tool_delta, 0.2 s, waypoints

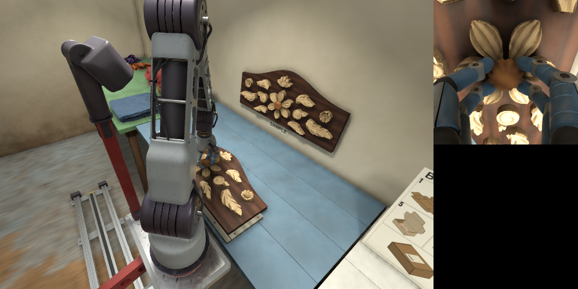R -43 614 682, -1 100 0, -80 0 -60, 28, tips 19 -22 146, 18 22 146, -18 22 146, -18 -22 146. Base. Camera 669, 1 60 80, 100 -1 0

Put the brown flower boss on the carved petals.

R500500502500500500485t500508498i501490497m501489496r501512496 B500501500
